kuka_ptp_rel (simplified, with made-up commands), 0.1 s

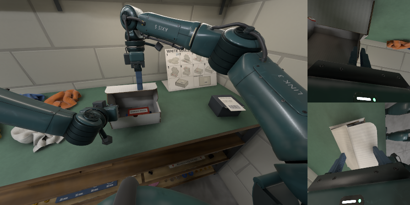R joints 112 9 -93 59 -68 104 -36, 515 -36 1049, -9 0 -100, -100 2 9, 82. L joints 125 26 -132 133 -150 75 125, 489 105 958, 90 -4 -43, 5 100 2, 11. Torso joints 304. Base. Camera 114 -17 1245, 78 -16 -61, -20 -98 0

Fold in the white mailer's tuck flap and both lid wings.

L: GRIP(17.7)
